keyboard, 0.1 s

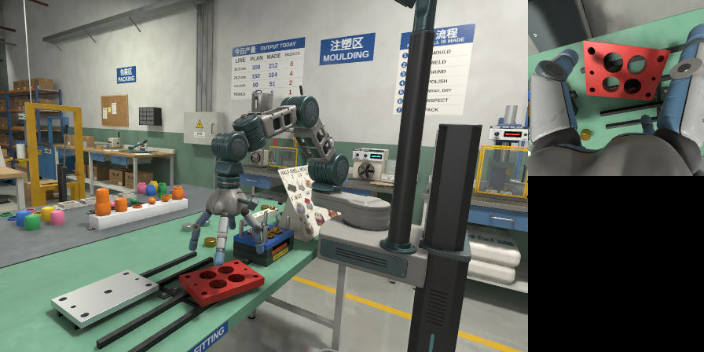R -85 298 729, 0 100 0, -100 0 1, 156, tips 0 -88 157, 125 0 138, 0 87 158, -124 0 138. Base. Camera 1207, 1 15 99, 100 -5 0

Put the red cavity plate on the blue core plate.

> a1 f3 s2 e4 x1
